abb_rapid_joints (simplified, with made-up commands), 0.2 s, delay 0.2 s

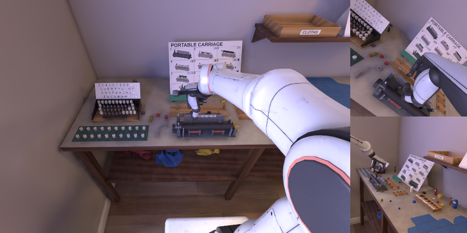R joints -4 -6 121 -4 32 -14, 579 68 100, -1 1 -100, 99 12 0, 12, tips 24 43 154, 25 91 156, 9 62 105, -14 57 94, -31 55 84. Torso joints 409. Base. Camera 22 155 628, 71 -2 -71, -2 -100 0
MoveAbsJ [-4.2,-5.6,121.5,-4.1,31.8,-13.5], v10, fine, tool0;
g_MoveTo 12.5;
Set_thumb [24.3,42.8,154.5];
Set_index [24.8,91.1,156.4];
Set_middle [9.1,62.1,105.3];
Set_ring [-13.7,57.2,93.8];
Set_little [-30.5,55.3,84.2];
Set_torso [409.0];
Set_base [0.0,0.0,0.0];

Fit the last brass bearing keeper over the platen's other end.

MoveAbsJ [-14.5,-3.6,119.4,-35.0,37.3,31.2], v800, fine, tool0;
g_MoveTo 12.6;
Set_thumb [24.4,42.6,154.5];
Set_index [24.8,91.0,156.3];
Set_middle [8.3,61.9,105.7];
Set_little [-30.3,55.4,84.2];
